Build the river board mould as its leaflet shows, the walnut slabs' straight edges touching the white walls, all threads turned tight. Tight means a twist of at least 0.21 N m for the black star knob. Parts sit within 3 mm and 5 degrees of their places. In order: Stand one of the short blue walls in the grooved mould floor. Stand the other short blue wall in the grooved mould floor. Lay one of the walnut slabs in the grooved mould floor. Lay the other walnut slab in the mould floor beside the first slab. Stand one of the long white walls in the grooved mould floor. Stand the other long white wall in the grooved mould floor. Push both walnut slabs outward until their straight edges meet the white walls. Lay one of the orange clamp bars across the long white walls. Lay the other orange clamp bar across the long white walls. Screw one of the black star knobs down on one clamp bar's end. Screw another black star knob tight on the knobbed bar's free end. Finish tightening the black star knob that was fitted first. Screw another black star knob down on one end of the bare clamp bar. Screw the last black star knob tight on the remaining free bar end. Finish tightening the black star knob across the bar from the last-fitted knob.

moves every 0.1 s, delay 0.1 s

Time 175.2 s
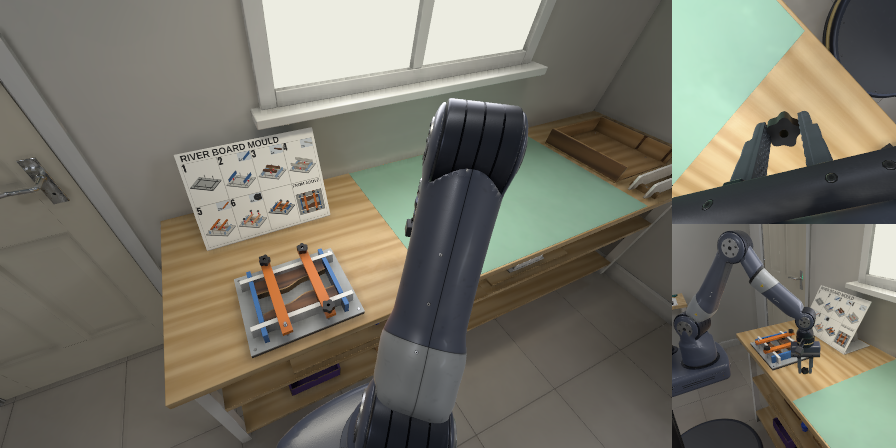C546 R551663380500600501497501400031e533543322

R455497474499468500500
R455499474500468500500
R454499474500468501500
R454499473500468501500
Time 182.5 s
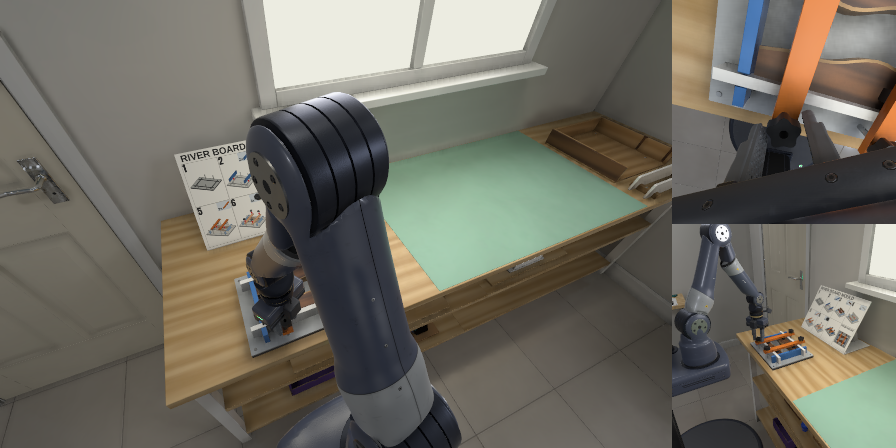C546 R470669335501600500557499582039e495537304

R501499500500476500500
R501499500500462500500
R501499500500452500500
R501499500500447501500
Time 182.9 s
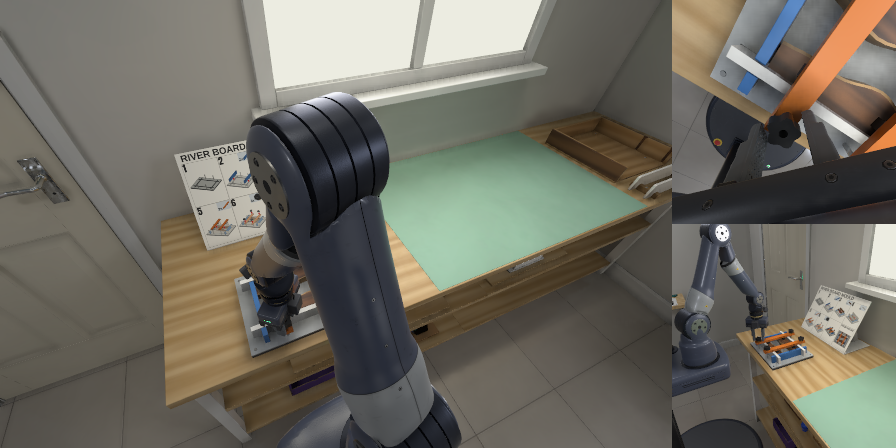C546 R470669335501600500509499600039e495537303

R500499500500446501500
R500499500500447500500
R500499500500446500500
R501500499500446500500
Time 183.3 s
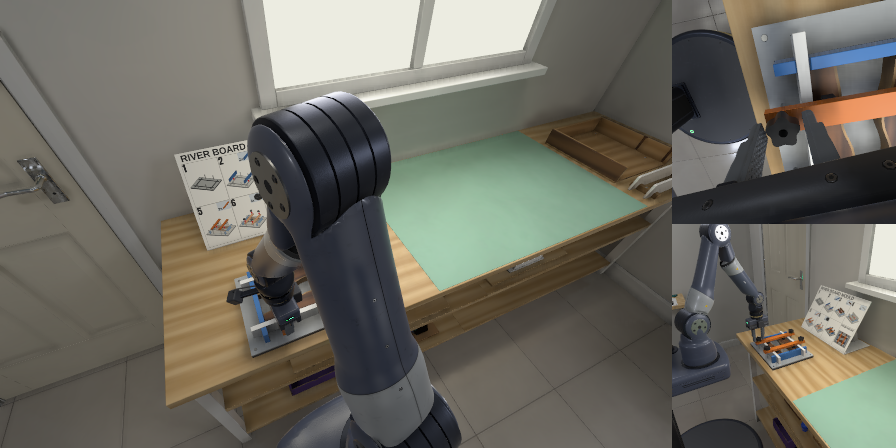C546 R470669335500600501434500576039e496536303

R501500499500446500500
R501499500500446500500
R501499500500446500500
R501499500500446500500
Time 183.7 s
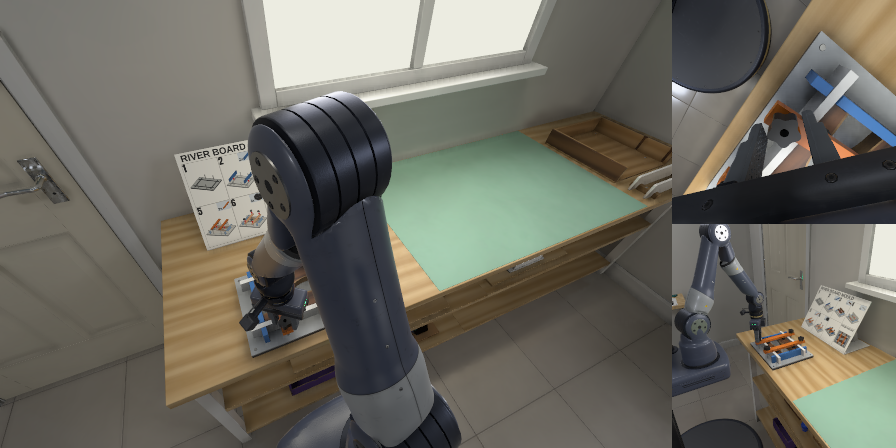C546 R470669335500600500400500495039e496536303

R500500500500445500500
R500500500500446500500
R501500500500446500500
R501499500500446500500
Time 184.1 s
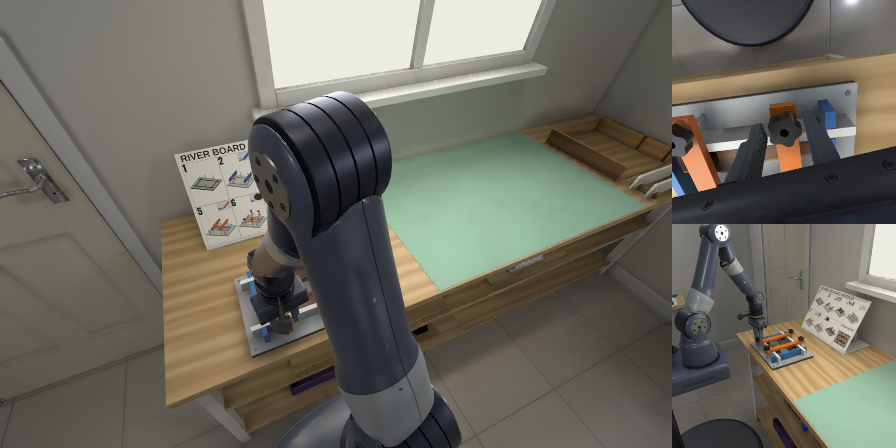C546 R470669335500600500435500424039e496536303

R501499500500446500500
R501500499500446500500
R501500499500446500500
R500500500500446500500
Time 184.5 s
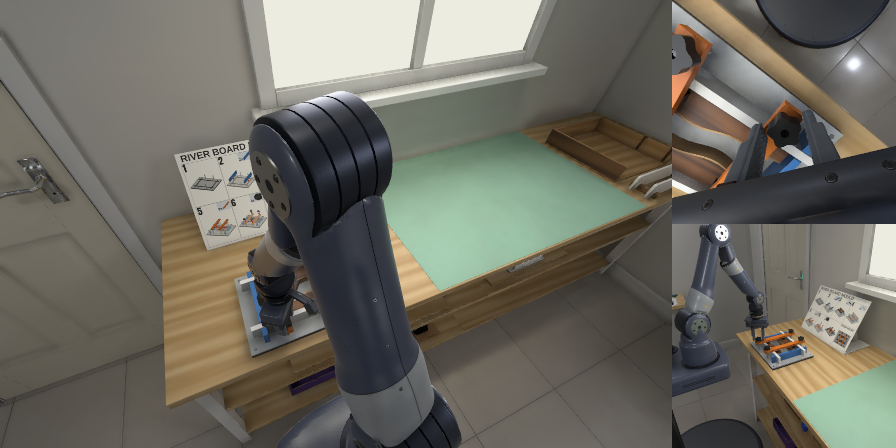C546 R470669335500600500510500400039e496536303

R500500500500446500500
R501500500500446500500
R501499500500446501500
R501499500500450501500
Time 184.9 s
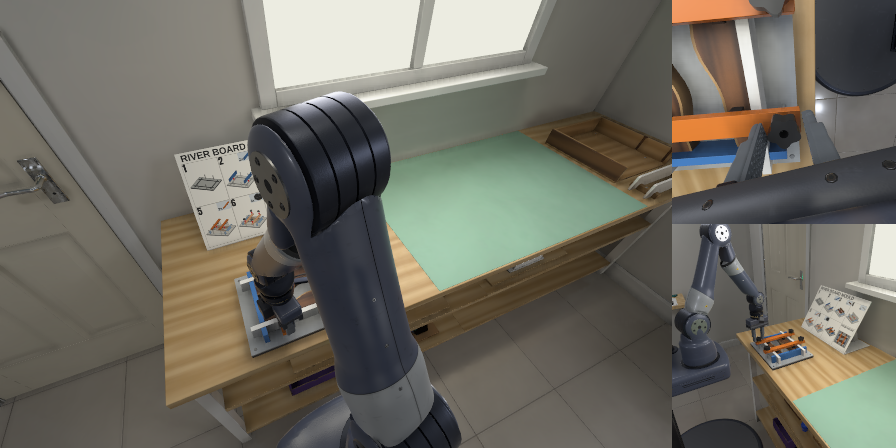C546 R470669335500600499572500430039e496537304

R501500500500455500500
R501500500500468500500
R500499500500485500500
hold
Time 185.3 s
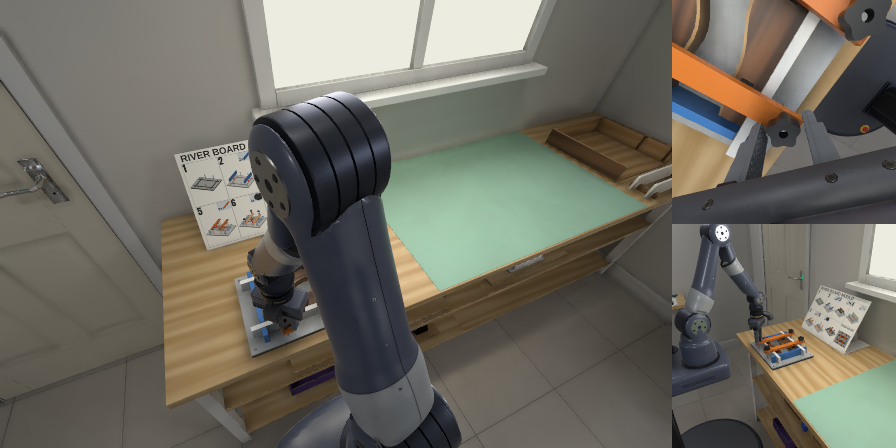C546 R470669335500600499596499471039e496537304

R500500500501500500500
R501500500501500500461
hold
hold
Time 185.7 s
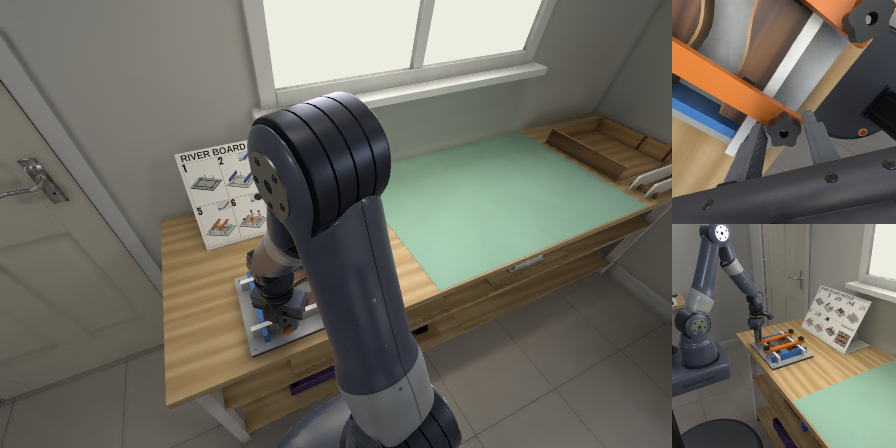C546 R470669335501600500596499471039e496537303

hold
hold
hold
hold
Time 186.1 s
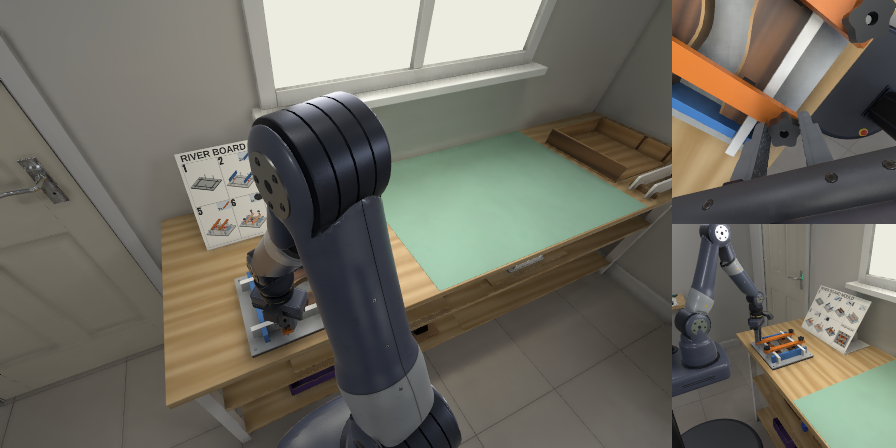C546 R470669335500600500596500471031e496537303

hold
R501500499499509500500
R501500499499524500500
R501500499500538500500
R501500499500548500500
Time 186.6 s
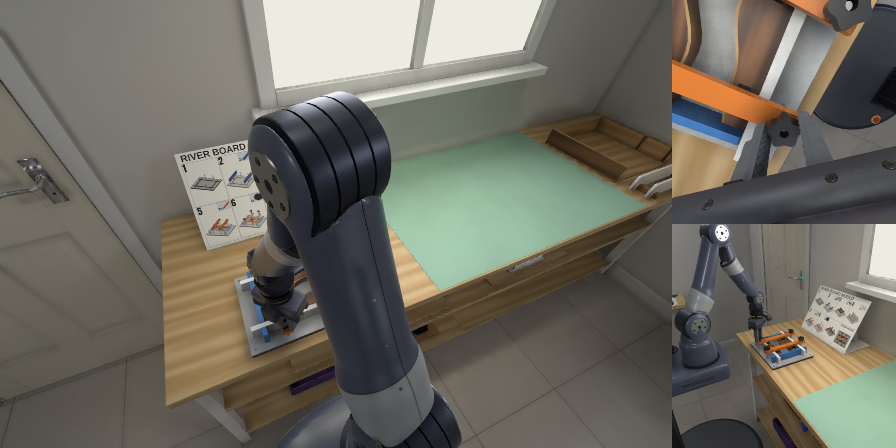C546 R470669335500600500576500435031e496536303

R501500500500552500500
R501500500500554500500
R501500500500553500500
R501500500500554500500
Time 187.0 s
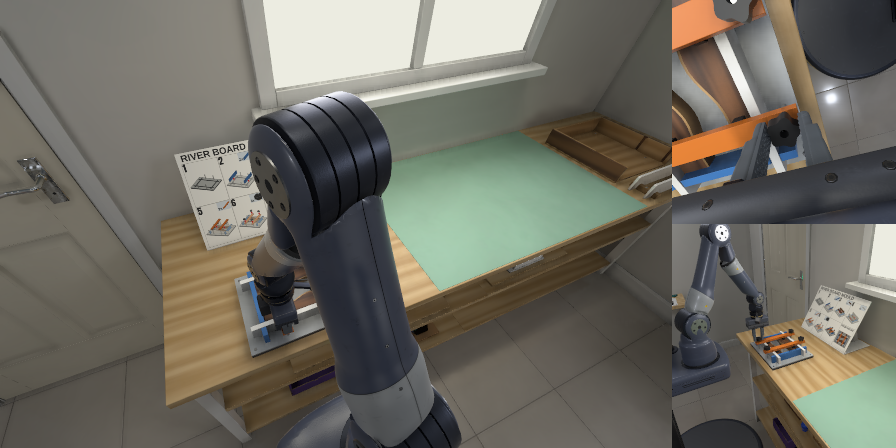C546 R470669335500600500506500400031e496536303

R501500500500555500500
R500500500500554501500
R500500500500553501500
R501500500500553500500
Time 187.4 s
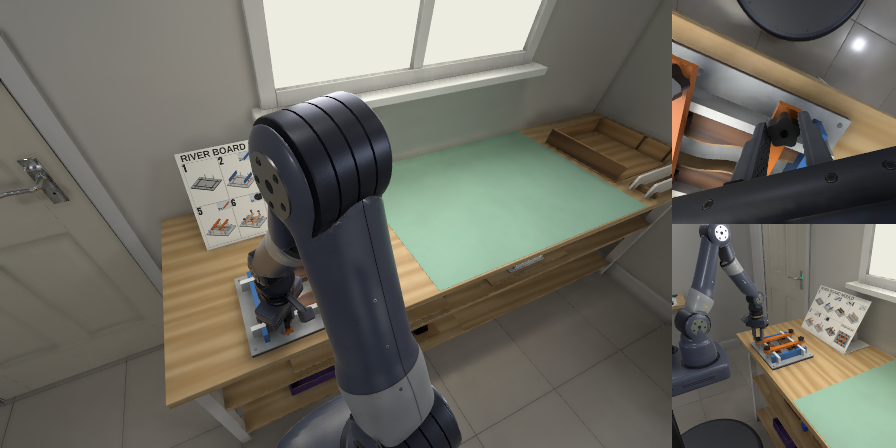C546 R470669335500600500432500426031e496536303

R501500501500555500500
R501500501500555500500
R501500501500554500500
R501500501500554500500
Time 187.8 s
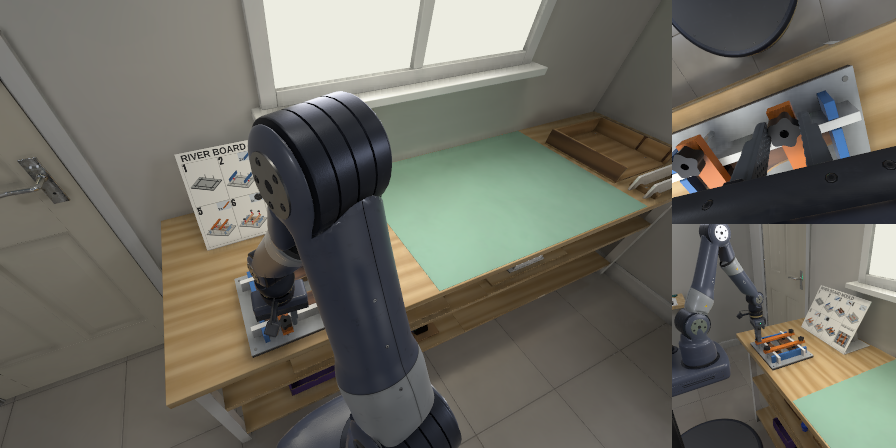C546 R470669335500600501400500499031e496536303

R501500501500554500500
R501500501500554500500
R501500501500553500500
R502500501500554500500
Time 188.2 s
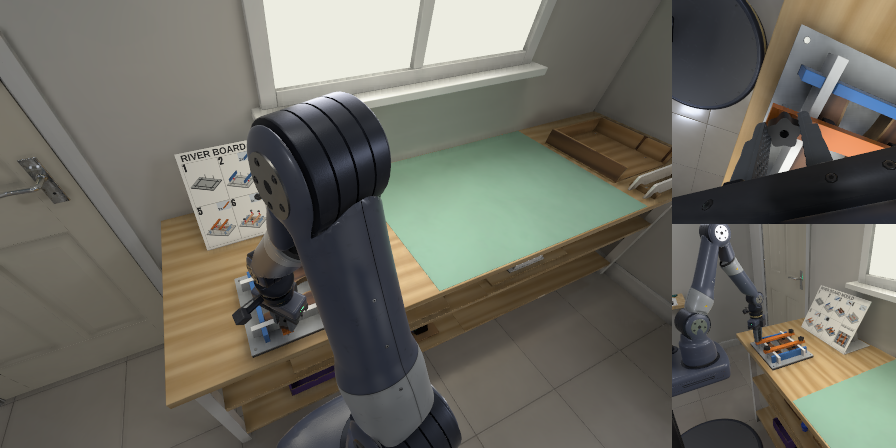C546 R470669335500600501423500564031e496536303

R502500501500554500500
R502500501500554500500
R502500500500553500500
R502500500500554500500
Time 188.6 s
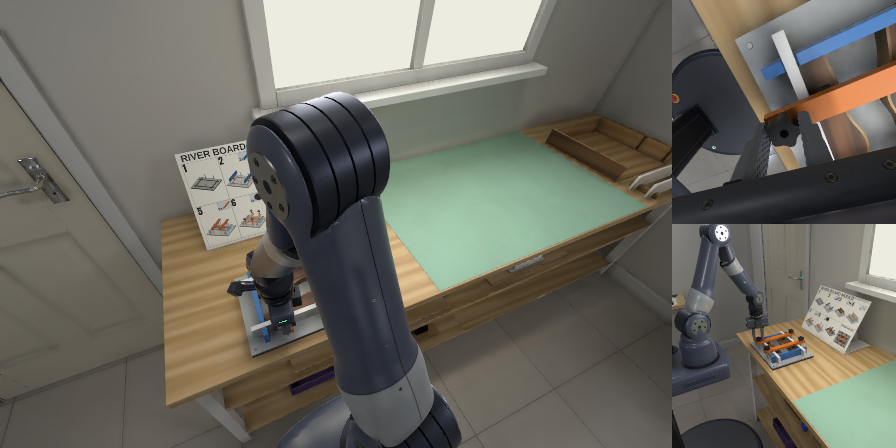C546 R470669335501600500493500600031e496537303

R502500500500550500500
R502500500500545500500
R502500500500532500500
R502500500500515500500
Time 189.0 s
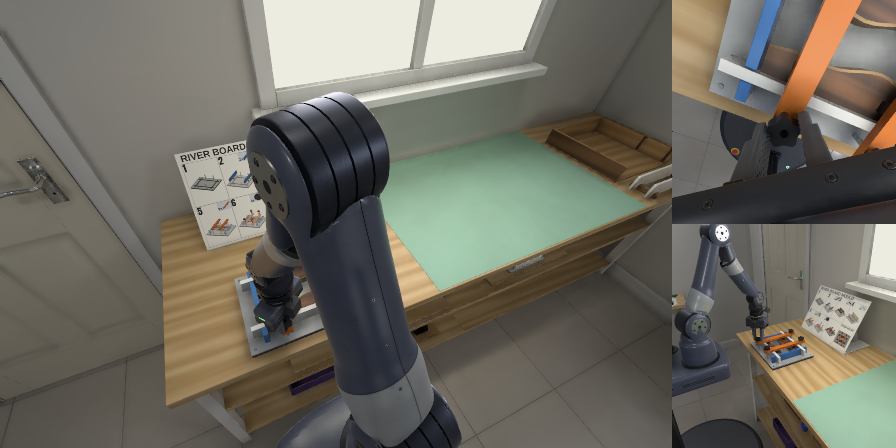C546 R470669335501600500554499584031e495537304

hold
hold
R502500500500500500510
R502500500500500500508
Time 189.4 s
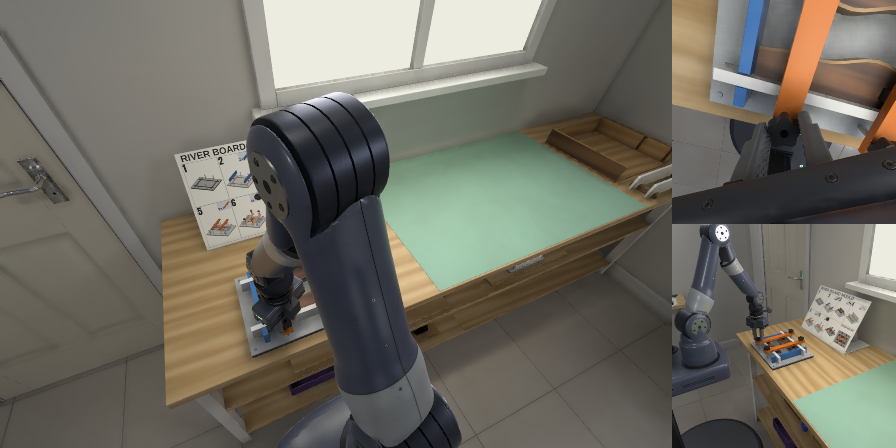C546 R470669335501600500557499582040e495537304

hold
hold
R501499500500497500500
R501499500500483500500
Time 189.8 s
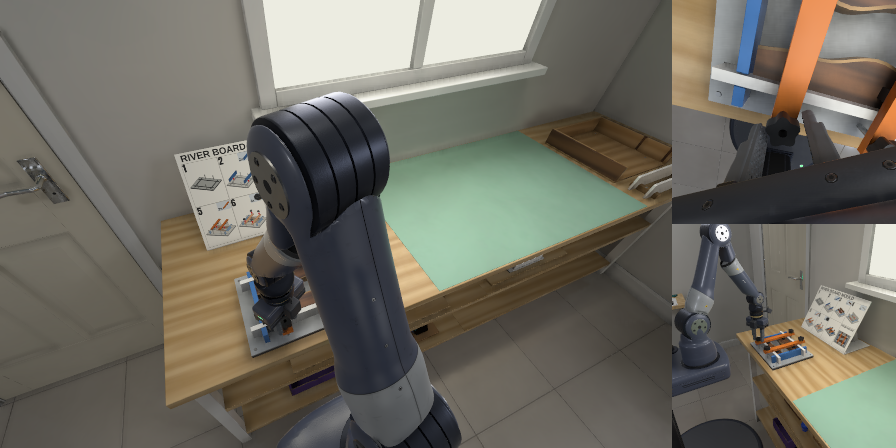C546 R470669335501600500556499583039e495537304

R500499500500468500500
R500500500500456500500
R500500500500449500500
R501500500500447501500
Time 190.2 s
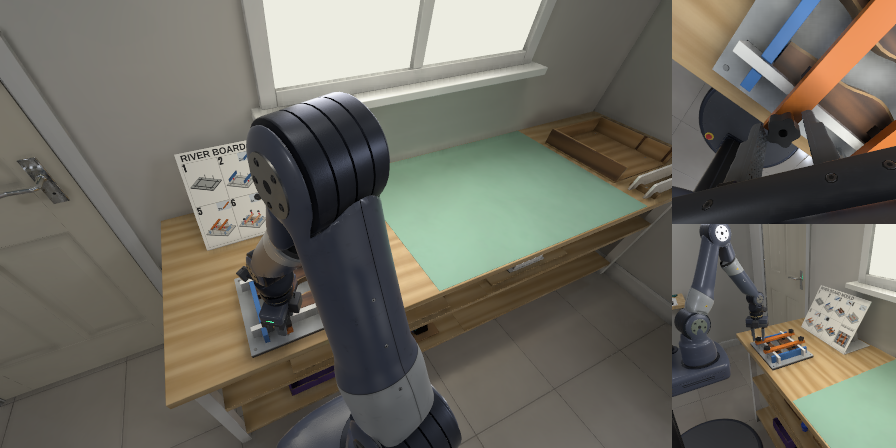C546 R470669335501600500499500600039e495537303

R501499500500446501500
R501499500500446500500
R500499499500446500500
R500500499500446500500
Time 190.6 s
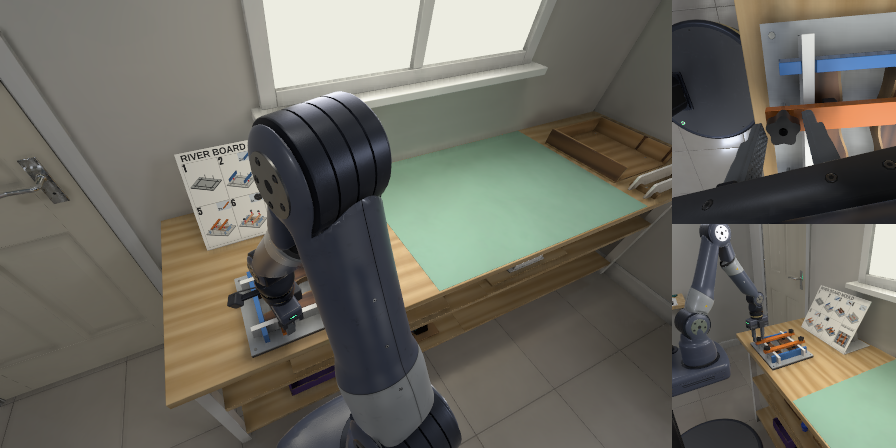C546 R470669335500600501420500560039e496536303

R501500500500447500500
R501500500500446500500
R501499500500445500500
R501499500500446500500
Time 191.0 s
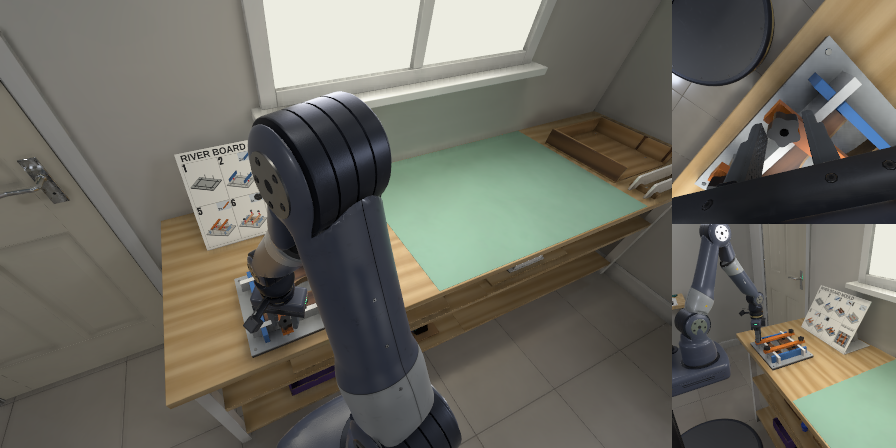C546 R470669335500600500400500494039e496536303

R501500500500446500500
R500500500500446500500
R500499499500447500500
R501499499500446500500
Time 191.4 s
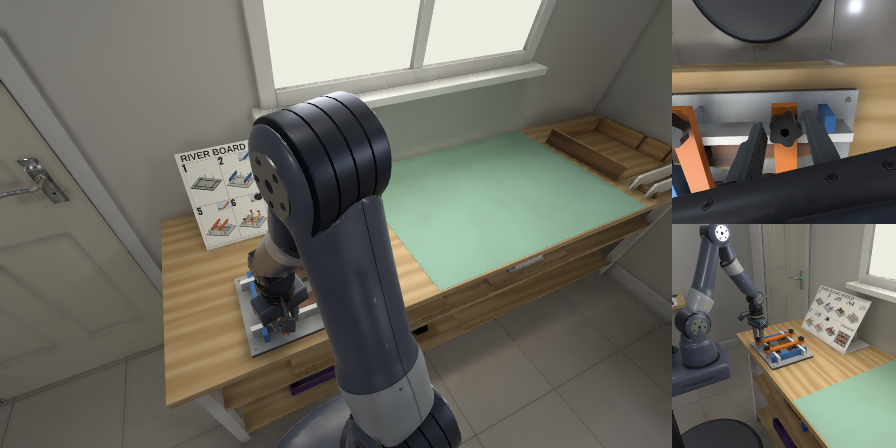C546 R470669335500600500435500424039e496536303

R501500500500446500500
R501500500500446500500
R501500500500446500500
R501499500500446500500
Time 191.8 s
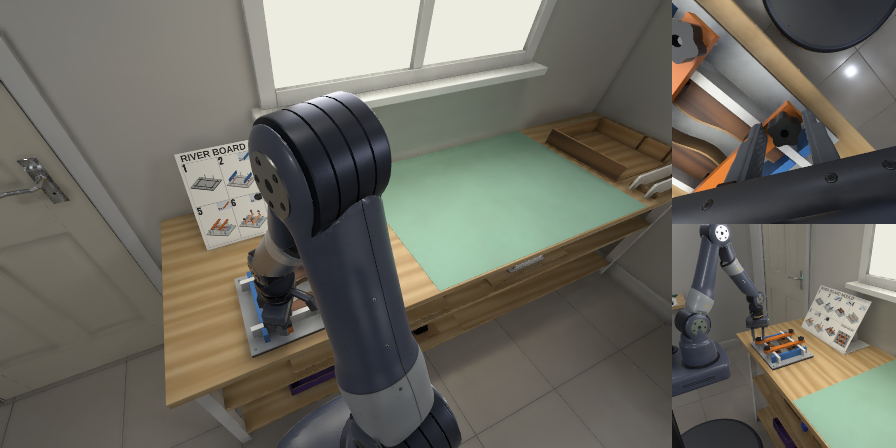C546 R470669335500600500510500401039e496537304

R500499500500446500500
R500500500500447501500
R501500500500447501500
R501500500500452500500
